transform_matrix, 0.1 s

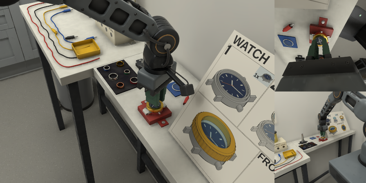R 612 -11 61, 0 0 -100, -85 -53 0, 15. Camera 386 -520 578, 24 70 -67, 95 -32 1
matrix: 0.529 -0.849 -0.001 0.612 -0.849 -0.529 -0.002 -0.011 0.001 0.002 -1.000 0.061; gripper: 0.015

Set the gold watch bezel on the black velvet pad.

matrix: 0.528 -0.849 -0.001 0.612 -0.849 -0.528 -0.001 -0.011 0.001 0.001 -1.000 0.061; gripper: 0.058
